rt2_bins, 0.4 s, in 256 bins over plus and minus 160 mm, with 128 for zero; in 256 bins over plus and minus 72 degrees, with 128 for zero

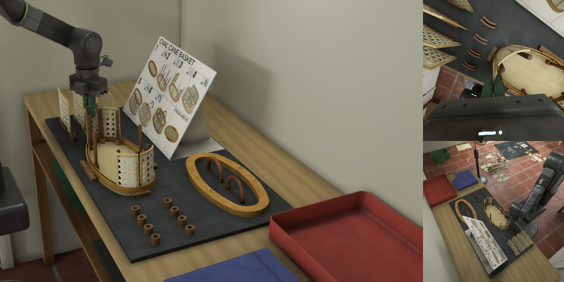R 415 56 125, 0 0 -100, 54 -84 0, 3. Base. Camera -58 -1510 824, 45 78 -44, 87 -49 4

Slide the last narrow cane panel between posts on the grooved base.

0 128 128 120 128 128 128 255 128 128 128
